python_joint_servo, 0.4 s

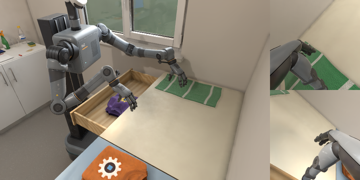R joints -1 27 -29 138 -7 -96 47, 451 -183 241, 4 -2 -100, 98 -21 4, 96, tips 17 -13 122, 29 106 123, 6 107 124, -18 107 121. L joints 36 36 -27 87 48 -64 2, 688 184 219, 4 -3 -100, -87 49 -5, 96, tips 16 13 122, 29 -103 124, 6 -107 125, -18 -107 121. Torso joints 603. Base. Camera 789 -938 911, -29 77 -57, 94 34 -2
right.servo_j([-0.019, 0.463, -0.514, 2.408, -0.122, -1.682, 0.827])
right.gripper.move(0.096)
right.move_thumb(0.017, -0.013, 0.122)
right.move_index(0.029, 0.106, 0.123)
right.move_middle(0.006, 0.107, 0.124)
right.move_ring(-0.018, 0.107, 0.121)
left.servo_j([0.636, 0.631, -0.477, 1.522, 0.836, -1.109, 0.037])
left.gripper.move(0.096)
left.move_thumb(0.016, 0.013, 0.122)
left.move_index(0.029, -0.103, 0.124)
left.move_middle(0.006, -0.107, 0.125)
left.move_ring(-0.018, -0.107, 0.121)
torso.move(0.603)
base.move(0.000, 0.000, 0.000)

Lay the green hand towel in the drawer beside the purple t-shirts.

right.servo_j([-0.019, 0.463, -0.513, 2.408, -0.122, -1.682, 0.827])
right.move_index(0.029, 0.105, 0.123)
right.move_middle(0.006, 0.107, 0.125)
left.servo_j([0.742, 0.506, -0.547, 1.284, 0.637, -1.064, 0.254])
left.move_thumb(0.017, 0.013, 0.122)
left.move_index(0.030, -0.107, 0.123)
